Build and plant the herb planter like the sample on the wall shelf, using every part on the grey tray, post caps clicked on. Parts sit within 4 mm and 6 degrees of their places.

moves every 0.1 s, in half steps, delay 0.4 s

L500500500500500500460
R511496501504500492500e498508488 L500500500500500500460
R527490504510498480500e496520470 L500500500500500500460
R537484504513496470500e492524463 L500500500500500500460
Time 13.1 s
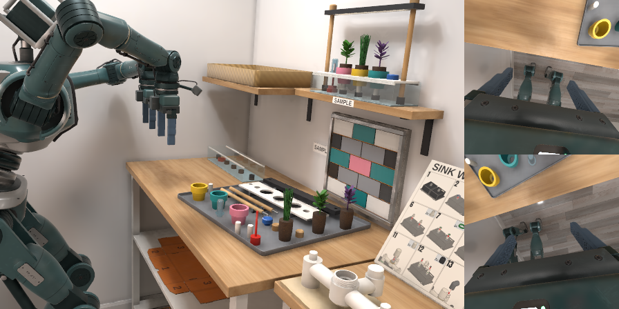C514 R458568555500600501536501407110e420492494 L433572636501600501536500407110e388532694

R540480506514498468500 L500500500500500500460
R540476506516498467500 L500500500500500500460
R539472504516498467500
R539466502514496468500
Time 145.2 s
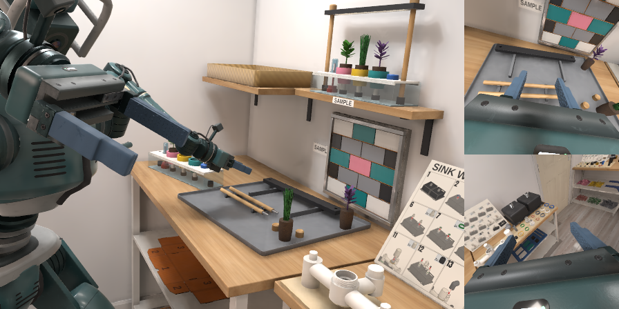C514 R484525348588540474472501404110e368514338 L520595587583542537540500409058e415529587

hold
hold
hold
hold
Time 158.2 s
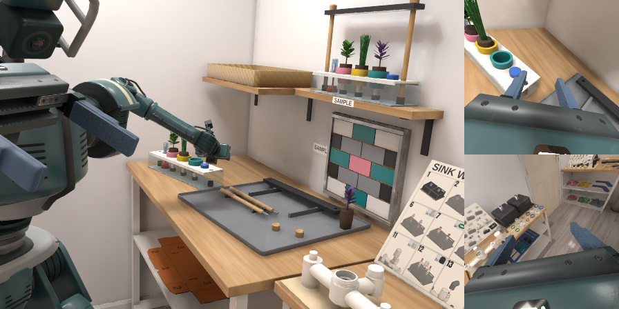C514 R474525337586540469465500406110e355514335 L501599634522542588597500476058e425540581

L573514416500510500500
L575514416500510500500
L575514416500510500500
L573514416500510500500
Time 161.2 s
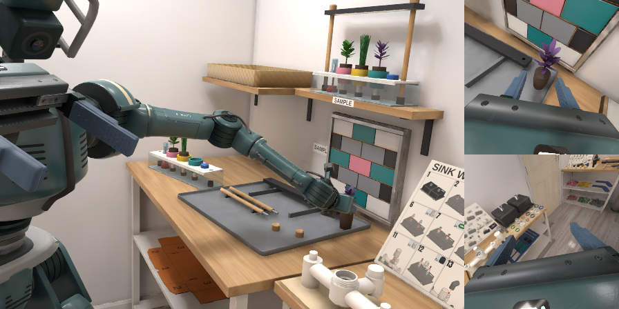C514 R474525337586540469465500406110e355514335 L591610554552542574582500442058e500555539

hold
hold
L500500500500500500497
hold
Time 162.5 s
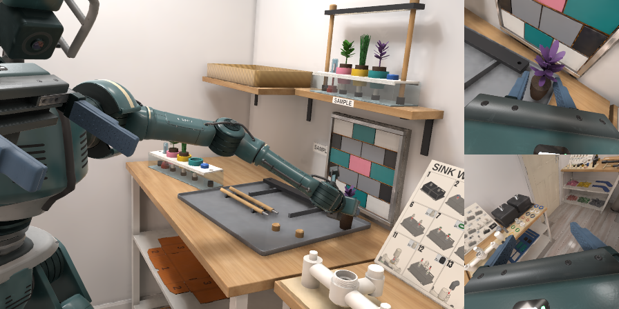C514 R474525337586540469465500406110e355514335 L596614560553542574581500442049e501559534

L500500500500500500497
hold
L500500500500500500497
hold
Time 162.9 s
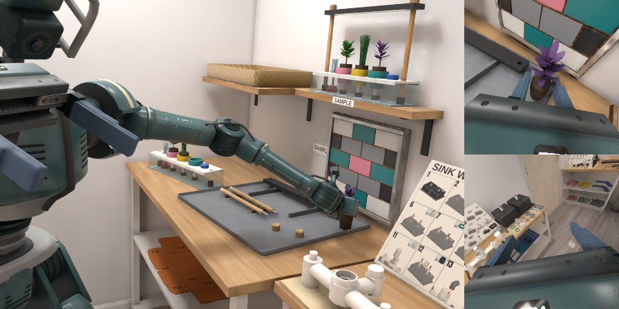C514 R474525337586540469465500406110e355514335 L596614560553542574581500442043e501559534

L500500500500500500497
hold
hold
hold
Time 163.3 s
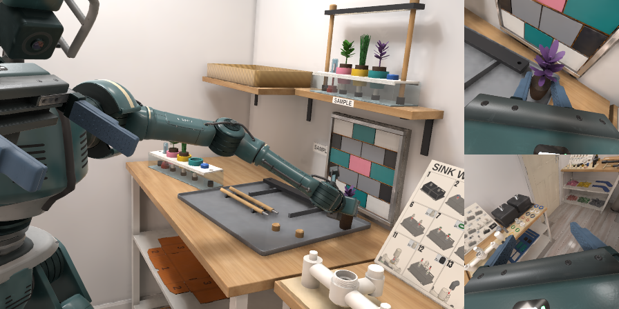C514 R474525337586540469465500406110e355514335 L596614560553542574581500442038e501559534

hold
L497482503e498484511
L491462510500498500500e492472526
L469454527500492500500e482468546
L448460545500486500500e470470561
L431468565500482500500e464472567
L424476576500480500500e455478568
L421482579500478500500e453484562
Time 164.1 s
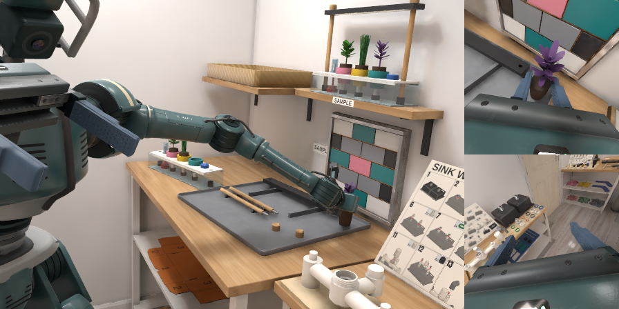C514 R474525337586540469465500406110e355514335 L596610561552542574582500442038e501556537

L424486581502478499500e451490556
L424488582502478499500e453490549
L425490584500478500500
L428490586500478500500
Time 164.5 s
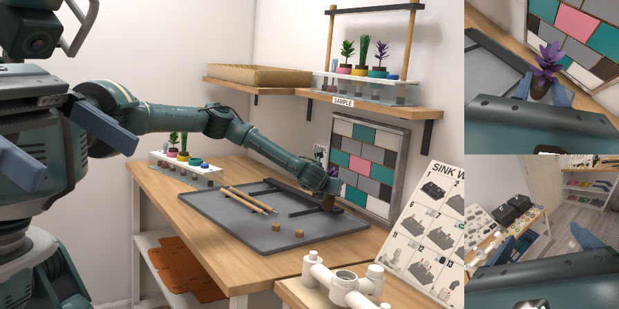C514 R474526337586540469466500406110e355514335 L582603573543543580588500452038e493550551

L428492586500478500500
L429492585500478500500
L428492587500478500500
L430492587502478499500
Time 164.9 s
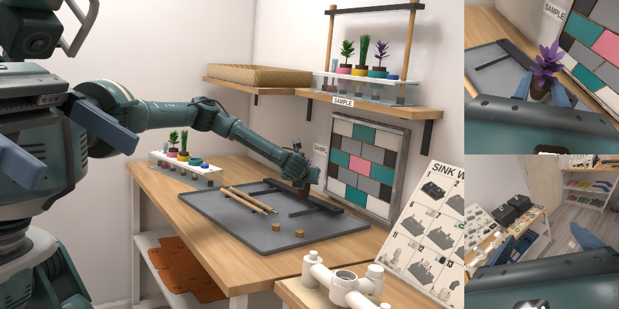C514 R474525337586540469465500406110e355514335 L563601593528542586595500469038e480548564

L432492586502478499500
L440492577500480500500
L446494565500482500500
L461496547
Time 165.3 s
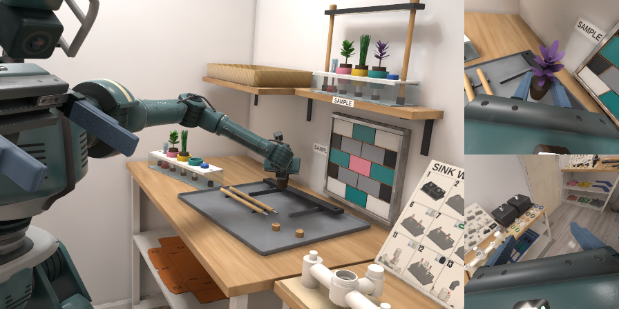C514 R474525337586540469465500406110e355514335 L549599609516543589598500483038e472547570

L473496532500496500500
L487498517
hold
L500500500
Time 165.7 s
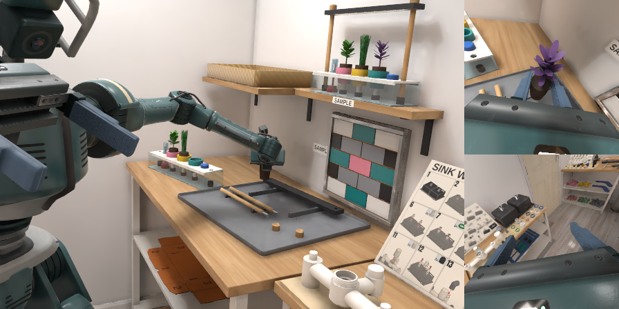C514 R474525337586540469465500406110e355514335 L536598626502542591600500498038e465546574

hold
B500500501
B503496511
B509490528
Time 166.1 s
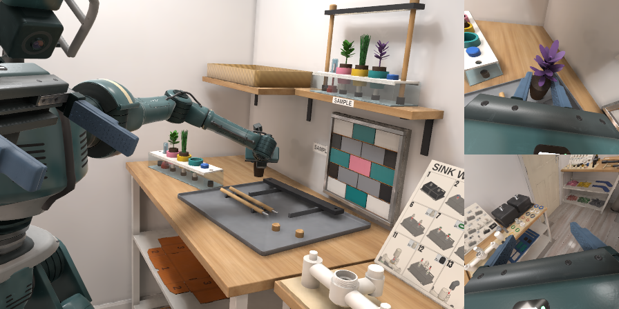C514 R474525337586540469465500406110e355514335 L532597630501542591600500499038e463546575

B514485545
B516483552
B515484547
B510489533
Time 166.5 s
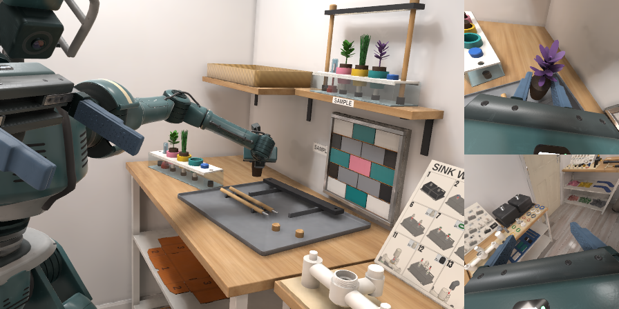C514 R479525339587540472469500405110e360514331 L526598633497542591600500503038e459546575

B504495514
hold
hold
hold
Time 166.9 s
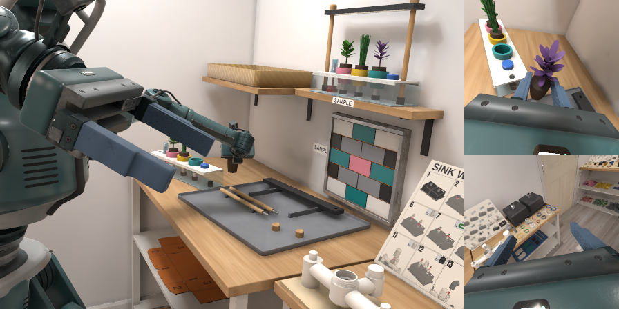C514 R497526342590540484482501402110e380513319 L505597640485542590599500516038e446546574

hold
hold
L489492510
L475484521
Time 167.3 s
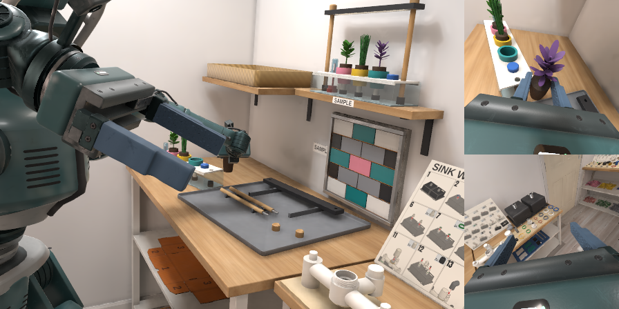C514 R497525342590540484482500402110e380514319 L504597640485542589599500517038e445546574

L460474530500496500500
L450470538500490500500
L436472549500484500500
L426478557500480500500
L420482558500478500500
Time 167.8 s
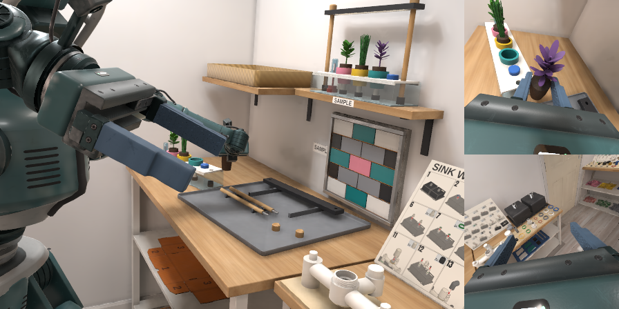C514 R497525342590540484482500402110e380514319 L502596642485542589599500517038e443545575

L424486555500480500500
L432492548500482500500
L444498540500486500500
L465510527500490500500
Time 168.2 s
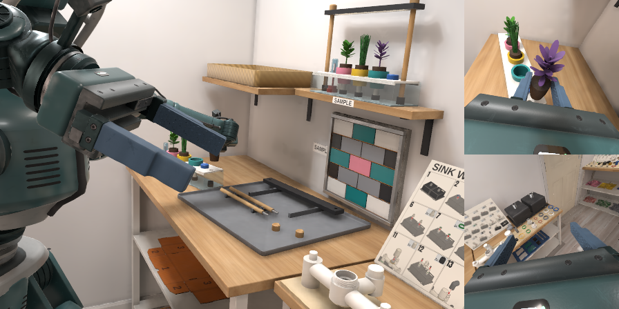C514 R497525342590540484482500402110e380514319 L488590652476542587596500527038e437544576

L481520513
L495516504
hold
hold
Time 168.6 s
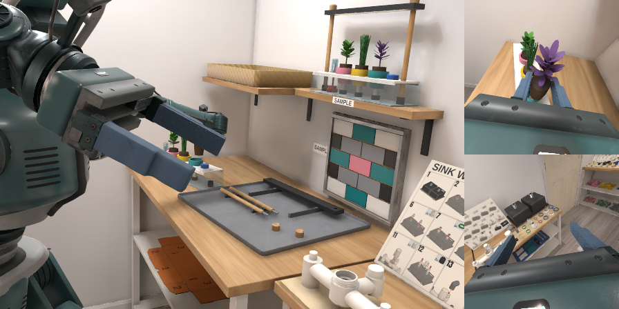C514 R497525342590540484482500402110e380514319 L474589663464543583592500540038e435544576

hold
hold
hold
L502506499
L504514499
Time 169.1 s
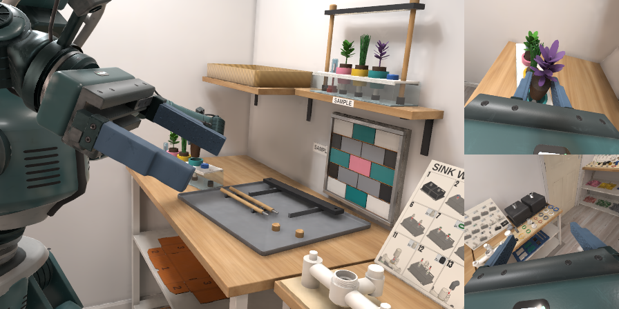C514 R497525342590540484482500402110e380514319 L471591664462543582591500542038e436544576

L504516499
L500516500
L500528500
L500540500
L500548500
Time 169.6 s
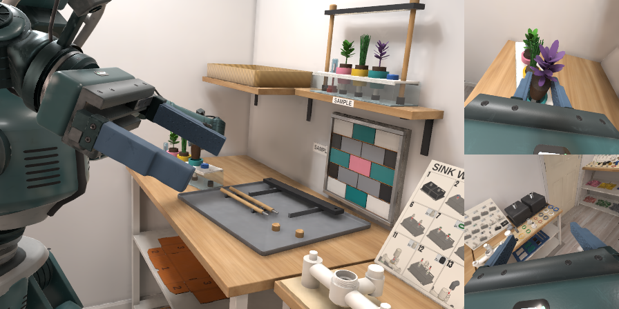C514 R497525342590540484482500402110e380514319 L472593664463543582591500541038e437544576

L499546498
L499530498
L500514500
hold
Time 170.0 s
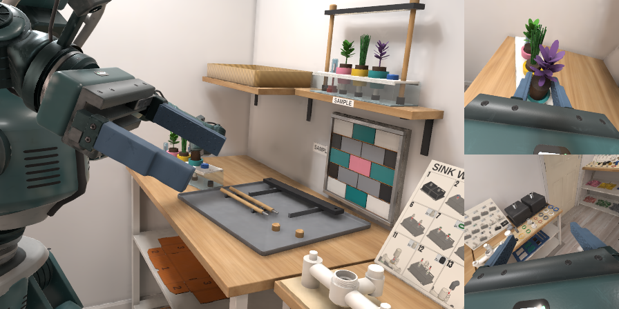C514 R497525342590540484482500402110e380514319 L472600664462542582591500542038e440545575

hold
L502502499
hold
L502502499500500500514
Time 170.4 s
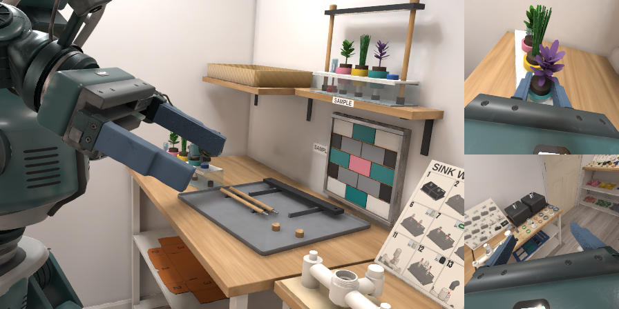C514 R497525342590540484482500402110e380514319 L472605664463542583591500541038e444546574

hold
L500502500
hold
hold
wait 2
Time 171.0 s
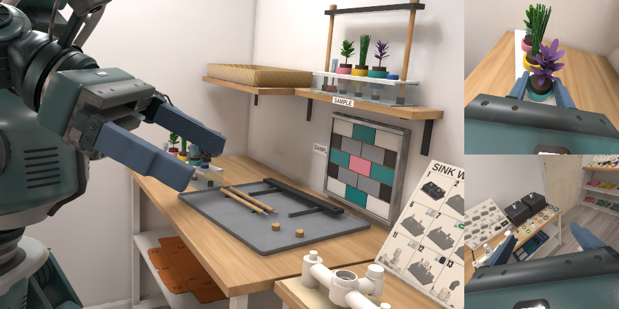C514 R497525342590540484482500402110e380514319 L472605664462542583591500541052e444546574

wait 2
L501500497
L506496485
L513490470500500500473
L519484458
L519484456e480498503
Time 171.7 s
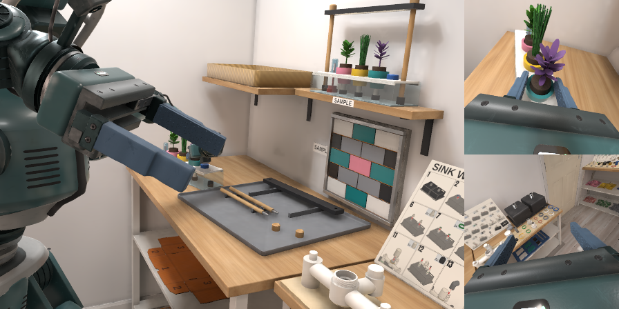C514 R497525342590540484482500402110e380514319 L472605664462542583591500542052e444546574

L512492473e490502501
L503498495e500502500
Le504502499
hold
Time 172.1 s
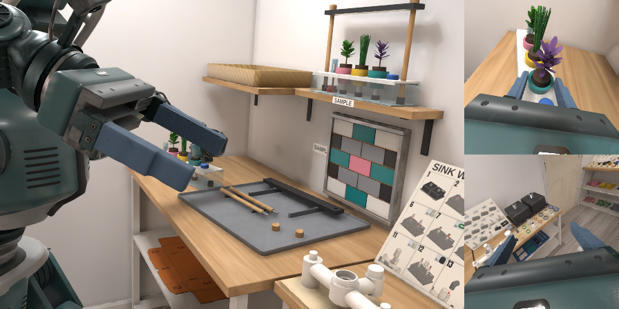C514 R497525342590540484482500402110e380514319 L474604659462542582591500541052e441545575

hold
hold
hold
hold
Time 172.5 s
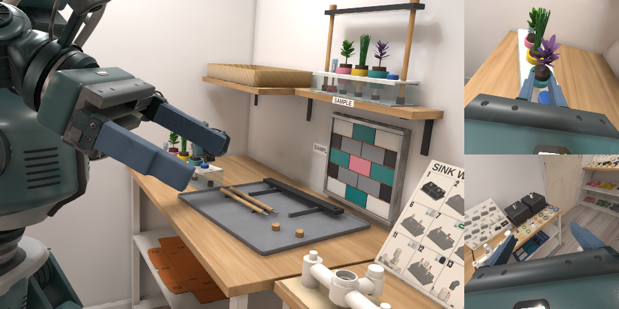C514 R497525342590540484482500402110e380514319 L476603655462542582591500542025e440545575

B503499502
B513496506
B526492513
B540488520
B550486526
B557484529
B559483530
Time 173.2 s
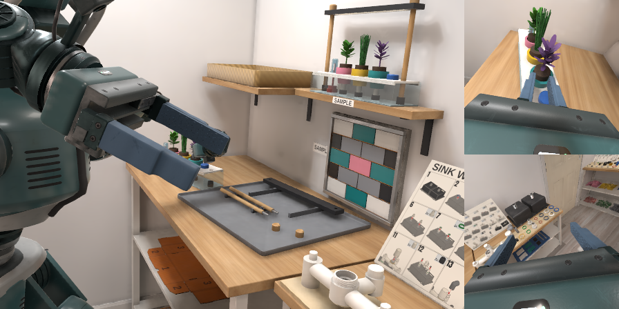C514 R499525342590540484483500401110e383514318 L475603655462542582591500542025e440545574

B558483530
B553485527
B544488523
B532491517
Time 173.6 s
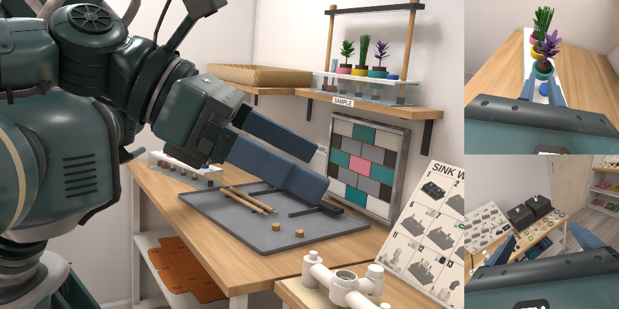C514 R525525338591540491490500401110e410514306 L479603649456542579587500549025e449545566

B518494510
hold
hold
L498502501
